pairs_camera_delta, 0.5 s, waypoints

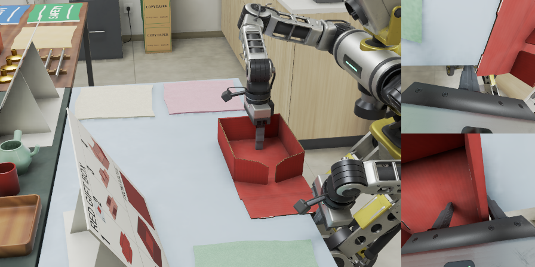R 156 14 1494, 1 87 49, -16 -48 86, 70. L 273 196 1203, -8 53 85, -16 -85 51, 0. Base. Camera 739, -1 -88 -48

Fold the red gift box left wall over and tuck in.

R: position x=+0 y=+7 z=+4 rotation rx=+0.1 ry=+0.0 rz=+0.0 grip=+1 | L: position x=+0 y=+1 z=+0 rotation rx=-0.5 ry=-0.6 rz=-0.1 | base forward=+0 left=+0 turn_left=+0.0
